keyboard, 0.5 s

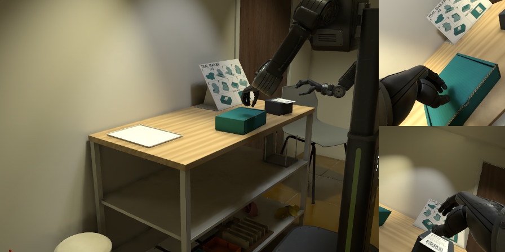R 589 388 2052, -85 49 18, -39 -83 40, 30, tips 13 18 105, 17 61 105, 3 61 105, -10 61 103, -23 63 91. L 293 410 1824, -5 100 5, 67 7 -74, 12, tips 13 -27 105, 18 -51 105, 4 -52 105, -10 -52 102, -23 -54 92. Base. Camera 1339, 0 27 96, 100 1 0

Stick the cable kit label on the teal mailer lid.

R> d11 f54 w23 e2 j2 x1 L> x1
